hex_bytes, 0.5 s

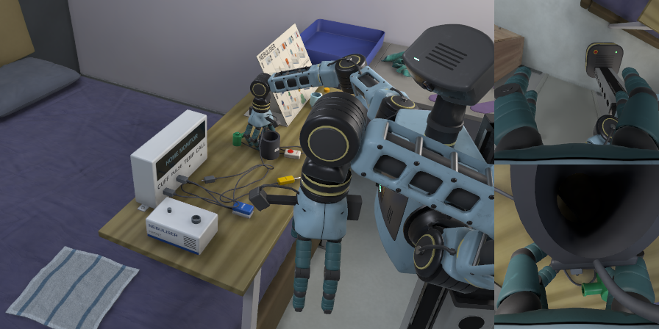R 82 914 1411, 2 100 -2, -76 0 -65, 25, tips 18 -21 131, 19 21 131, -19 23 132, -19 -21 131. L 110 495 458, 0 100 0, 6 0 100, 112, tips 19 66 131, 19 -66 131, -19 -66 131, -19 66 131. Base. Camera 932, 2 58 81, 100 -4 0

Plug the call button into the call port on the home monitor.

7FE7DD811800800800E3A80085E7FC8007A97FB8007897FF80085A7FC800800800800800800000800800800800800800800800800800800800800800800
